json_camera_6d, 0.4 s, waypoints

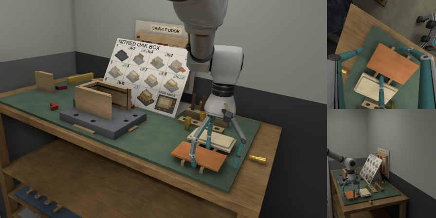R 147 147 758, -6 93 37, -87 -23 43, 121, tips 0 -67 200, 59 34 199, -58 33 200. Base. Camera 456, 8 -92 -39
{"arm": {"position": [0.147, 0.147, 0.758], "rotation": [-0.484, 0.302, -0.821, -0.873, -0.227, 0.431], "gripper": 0.121, "thumb": [0.000, -0.067, 0.200], "index": [0.059, 0.034, 0.199], "middle": [-0.058, 0.033, 0.200]}, "base": [0.000, 0.000, 0.000]}

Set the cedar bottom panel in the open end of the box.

{"arm": {"position": [0.146, 0.147, 0.758], "rotation": [-0.484, 0.308, -0.819, -0.873, -0.232, 0.429], "gripper": 0.102, "thumb": [0.000, -0.047, 0.200], "index": [0.049, 0.028, 0.199], "middle": [-0.049, 0.028, 0.199]}, "base": [0.000, 0.000, 0.000]}
